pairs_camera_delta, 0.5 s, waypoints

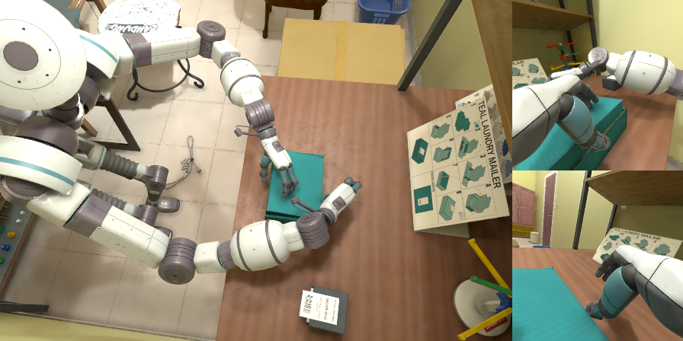R 293 70 1094, 21 -11 97, 80 -56 -23, 65, tips 21 15 153, 30 101 155, 6 101 154. L 65 50 1081, -7 84 55, -71 -42 56, 82, tips 21 -9 154, 30 -115 155, 6 -107 154. Base. Camera 1881, -3 -42 -91

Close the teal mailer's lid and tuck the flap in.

R: position x=+9 y=+4 z=-23 grip=+1 thumb thumb_x=+0 thumb_y=+0 thumb_z=+0 index index_x=+0 index_y=+0 index_z=+0 middle middle_x=+0 middle_y=+0 middle_z=+0 | L: position x=-13 y=+13 z=+39 rotation rx=+0.0 ry=+3.5 rz=-1.4 grip=+30 thumb thumb_x=+1 thumb_y=+16 thumb_z=-1 index index_x=+0 index_y=-9 index_z=+0 middle middle_x=+0 middle_y=-19 middle_z=+1 | base forward=+0 left=+0 turn_left=+0.0
